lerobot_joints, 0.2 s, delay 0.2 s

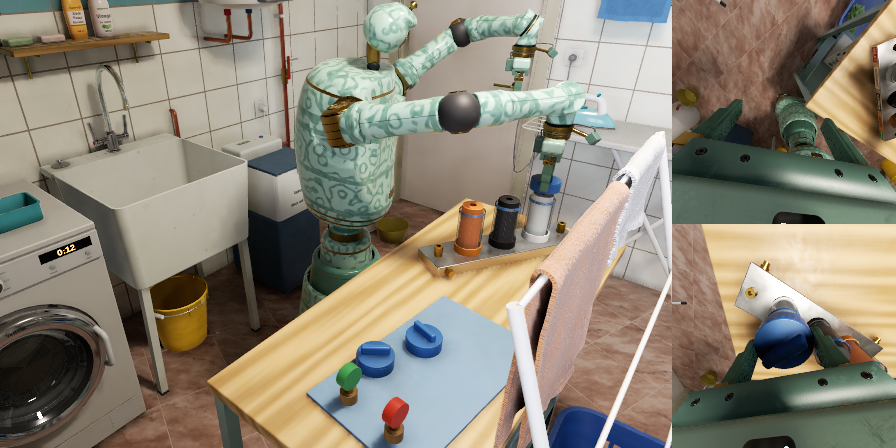R joints 115 19 -104 67 -107 107 -160, 590 -130 1043, 0 0 -100, -14 -99 0, 72. L joints 140 43 -111 93 160 -119 87, 484 246 1168, 0 0 -100, 0 -100 0, 110. Torso joints 296. Base. Camera 481 -1388 1539, -31 82 -47, 94 35 -1
{"right_j1.pos": 115.2, "right_j2.pos": 19.1, "right_j3.pos": -104.1, "right_j4.pos": 67.2, "right_j5.pos": -106.7, "right_j6.pos": 107.3, "right_j7.pos": -160.4, "right_grip.pos": 66, "left_j1.pos": 139.9, "left_j2.pos": 43.1, "left_j3.pos": -111.0, "left_j4.pos": 93.4, "left_j5.pos": 159.8, "left_j6.pos": -119.4, "left_j7.pos": 87.1, "left_grip.pos": 100, "t1.pos": 295.6, "forward.pos": 0.0, "left.pos": 0.0, "turn_left.pos": 0.0}

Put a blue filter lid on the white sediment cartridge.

{"right_j1.pos": 112.5, "right_j2.pos": 19.6, "right_j3.pos": -104.1, "right_j4.pos": 68.3, "right_j5.pos": -107.4, "right_j6.pos": 104.4, "right_j7.pos": -158.4, "right_grip.pos": 58, "left_j1.pos": 140.0, "left_j2.pos": 43.2, "left_j3.pos": -111.0, "left_j4.pos": 93.4, "left_j5.pos": 159.8, "left_j6.pos": -119.4, "left_j7.pos": 87.1, "left_grip.pos": 100, "t1.pos": 295.6, "forward.pos": -0.1, "left.pos": -0.2, "turn_left.pos": 0.0}
